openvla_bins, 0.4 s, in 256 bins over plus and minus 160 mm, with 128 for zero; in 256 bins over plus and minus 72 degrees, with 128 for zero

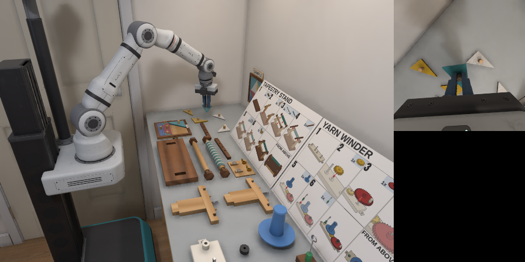R 54 -141 1488, 5 84 54, 91 18 -37, 10. Base. Camera 638, -1 -89 -46

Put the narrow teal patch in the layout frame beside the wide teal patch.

78 161 64 128 171 150 1 128 128 128
